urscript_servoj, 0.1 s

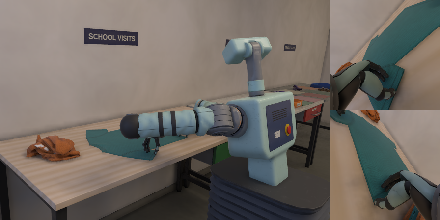R joints 61 53 -47 108 73 -79 56, 560 -127 818, 0 0 -100, 87 49 0, 30, tips 12 18 105, 18 60 105, 4 60 105. L joints 73 68 -70 130 69 -100 124, 487 188 818, 0 0 -100, -99 -15 0, 30, tips 13 -18 104, 18 -60 105, 3 -60 105. Torso joints 162. Base. Camera -433 1065 1336, 67 -70 -24, -71 -70 5
servoj([1.0722, 0.9196, -0.8253, 1.8888, 1.2664, -1.3758, 0.9851]) # right
rq_move(161) # right
set_thumb([0.012, 0.018, 0.105]) # right
set_index([0.018, 0.060, 0.105]) # right
set_middle([0.004, 0.060, 0.105]) # right
servoj([1.2708, 1.1786, -1.2210, 2.2702, 1.2111, -1.7378, 2.1557]) # left
rq_move(161) # left
set_thumb([0.013, -0.018, 0.104]) # left
set_index([0.018, -0.060, 0.105]) # left
set_middle([0.003, -0.060, 0.105]) # left
set_torso([0.162])
set_base([0.000, 0.000, 0.0000])

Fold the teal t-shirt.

servoj([1.0681, 0.9187, -0.8257, 1.8856, 1.2618, -1.3704, 0.9802]) # right
rq_move(162) # right
set_thumb([0.013, 0.018, 0.104]) # right
servoj([1.2672, 1.1739, -1.2230, 2.2664, 1.2047, -1.7365, 2.1560]) # left
rq_move(160) # left
set_index([0.018, -0.061, 0.105]) # left
set_middle([0.004, -0.061, 0.105]) # left
